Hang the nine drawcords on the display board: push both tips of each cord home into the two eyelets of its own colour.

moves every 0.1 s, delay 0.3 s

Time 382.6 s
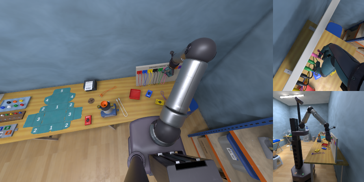C559 R565673403440579511580558514005t517530606i519556608m506544574r490541566l478539560e559557326

Ri501495499
Ri501495499
Rt500502500i500498499m500500499r500500499l501500499
Rt500504501i500498499m499500500l501500500
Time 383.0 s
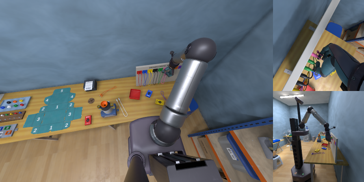C559 R565673403440579511580558514002t517530606i519550608m506544574r490541566l478539560e559557326

Rm499500500
Rt501500500i501498499m500500501
Rt501503499i501496498m501500498r500500498l500500498
Rt501503498m501500497r500500497
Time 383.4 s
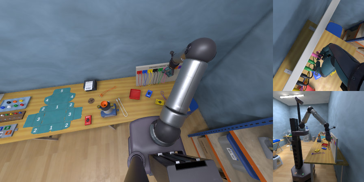C559 R565672403440579511580558514000t517533606i520548607m506543574r490541566l479539559e559556327

Ri500497498l500500497
Rt501503499m500500497r500500497l501500497
Rm500500497r500500497
Rm500500497l500501498
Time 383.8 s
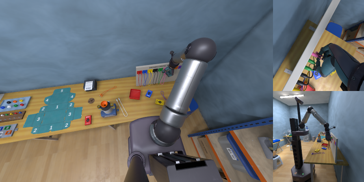C559 R565673403440579511580558514000t517535605i521546606m507543571r490541563l479539557e559557327

Rt500502499m500500497r500500497l500500498
Rm500500497l500501498
Rm500500497r500501498l500501498
R500499496m500501498
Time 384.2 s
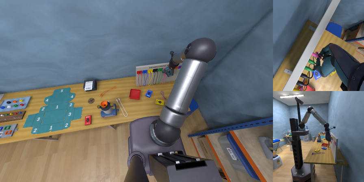C559 R565673403440579511580558514000t518536605i520547606m507544568r490540560l479540554e559557326

R501497491m500501498r499501499l500501499
R501495485r499501499
R501494479
R500491473500501499500r500501499
